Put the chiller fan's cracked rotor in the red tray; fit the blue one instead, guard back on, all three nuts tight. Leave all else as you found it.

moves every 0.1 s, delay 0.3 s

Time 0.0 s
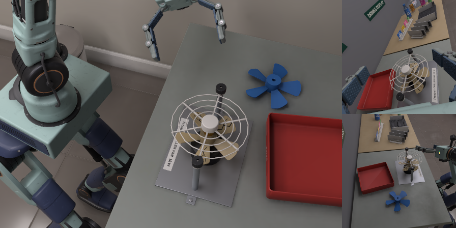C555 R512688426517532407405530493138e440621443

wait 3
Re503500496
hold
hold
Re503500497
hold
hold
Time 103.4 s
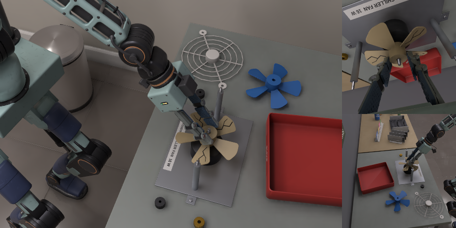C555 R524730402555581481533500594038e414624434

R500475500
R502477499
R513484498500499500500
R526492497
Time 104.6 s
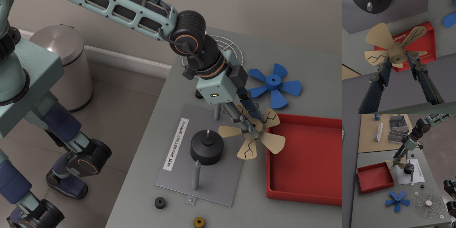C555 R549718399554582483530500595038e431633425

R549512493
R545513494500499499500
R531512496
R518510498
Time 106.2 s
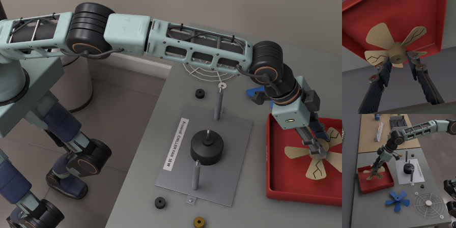C555 R589732394556582485526500596038e463668420

R499512500
R500510500
R500505500
hold
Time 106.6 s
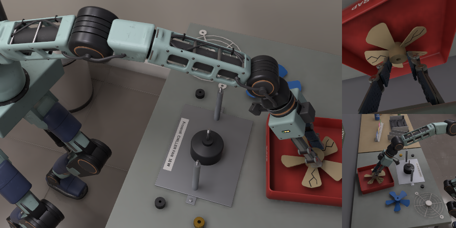C555 R589742394556581485526500596038e464670419

hold
R500502501500500500519
R500501501
hold
hold
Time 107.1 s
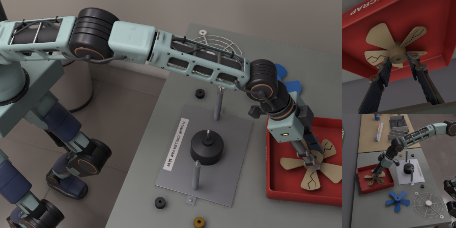C555 R589744394556581485527500596038e464670419

hold
hold
hold
hold
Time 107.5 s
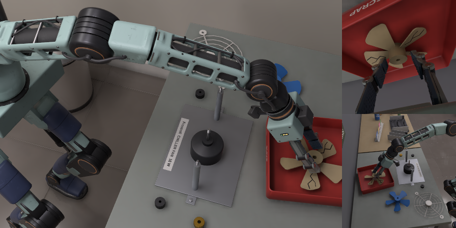C555 R589744394556581485526500596058e464670419

R500494500
R500486500500500500503
R499474502500499500500
R496467507500497501500
R492467518500495501500
R488474530500493500500
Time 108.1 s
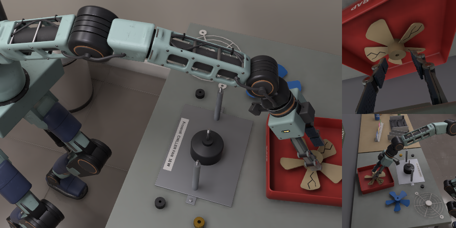C555 R589740394556581485526500596060e464669419

R485486539500493500500
R483497543500494501500
R482504546500495501500
R482507547501495500500
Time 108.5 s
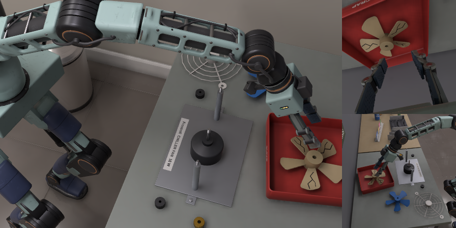C555 R586728402557581489519500598061e459660421

R481507546501495500500
R482508546500494501500
R482507545500494500500
R482508545501495500500
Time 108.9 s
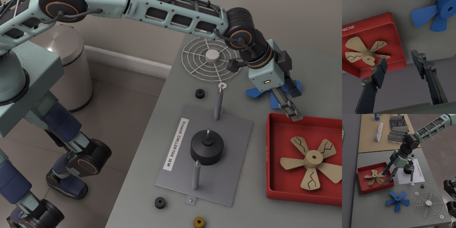C555 R577729424558581494511499599061e452649427

R484509543501495500500
R487510539500495501500e497495511
R493510527500496501500e500499506
R498508516e502502503
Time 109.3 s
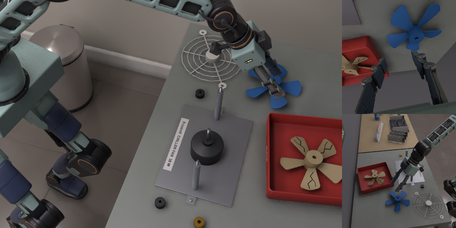C555 R569732444558581499503499600061e447642435

R500506506500499500500
hold
hold
hold
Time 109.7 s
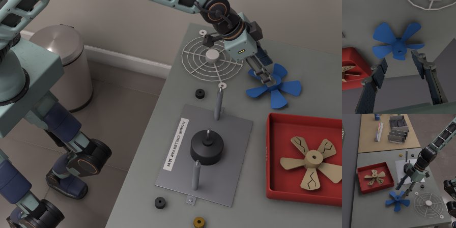C555 R567736453558581501498500600061e447641439

R503504500
R506510501
R509516501
R511519501
R510515500
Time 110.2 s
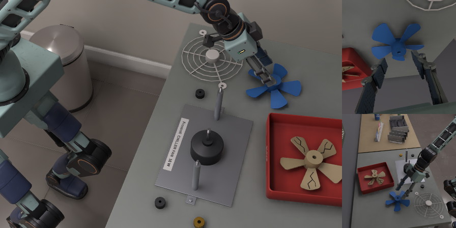C555 R567737454558581502498500600061e447642439

R507510501
R503504501
hold
hold
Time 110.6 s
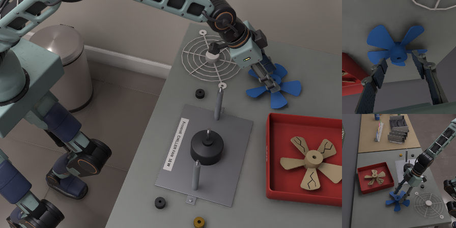C555 R571744454558581502498500600061e453647439

R500500500501499500468
hold
R500500499500500500500
hold
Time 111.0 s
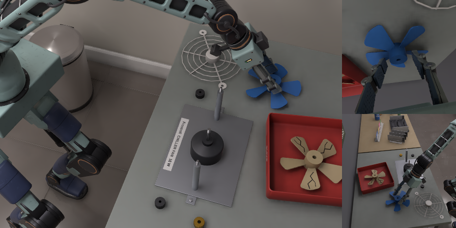C555 R572745455558581502498500600061e454648440

hold
hold
hold
hold
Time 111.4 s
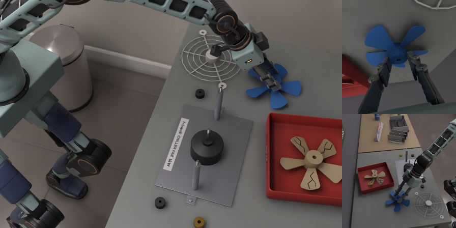C555 R572745454558581502497499600039e454648439

hold
hold
R500493500
R500484500
R500470500500502500500
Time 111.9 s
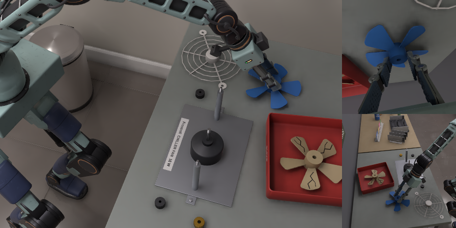C555 R572745454558581502497499600038e454648439

R500459499500504500500
R498452498500504501500
R495452495500505501500
R488455486500506500500
